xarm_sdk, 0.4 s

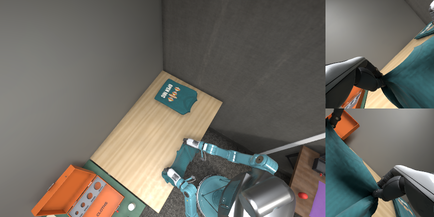R 582 -138 112, 49 5 -87, 86 10 50, 0, tips 16 39 125, 22 50 125, 4 48 126. L 583 108 142, 49 -5 -87, -86 9 -50, 0, tips 15 -43 124, 22 -52 126, 4 -49 125. Base. Camera 546 188 1385, 25 -34 -91, -83 -56 -2
right.set_servo_cartesian([581.5, -137.7, 112.4, 150.2, 0.1, 96.3])
right.set_gripper_position(0)
right.move_thumb(15.8, 38.5, 124.8)
right.move_index(21.7, 49.6, 125.4)
right.move_middle(3.6, 48.4, 126.1)
left.set_servo_cartesian([582.6, 107.8, 142.4, -150.2, 0.0, -95.9])
left.set_gripper_position(0)
left.move_thumb(14.7, -42.6, 124.2)
left.move_index(22.0, -51.7, 126.0)
left.move_middle(4.2, -49.1, 124.9)
base.move(0.0, 0.0, 0.0)

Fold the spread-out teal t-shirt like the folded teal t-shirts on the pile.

right.set_servo_cartesian([581.6, -137.8, 112.0, 150.2, 0.1, 96.3])
right.move_thumb(21.3, 81.0, 99.6)
right.move_index(17.4, 21.9, 109.4)
right.move_middle(5.8, 32.6, 116.0)
left.set_servo_cartesian([582.4, 108.0, 141.7, -150.3, -0.1, -95.9])
left.move_thumb(21.4, -82.5, 99.9)
left.move_index(17.7, -22.2, 109.3)
left.move_middle(4.8, -35.2, 116.7)
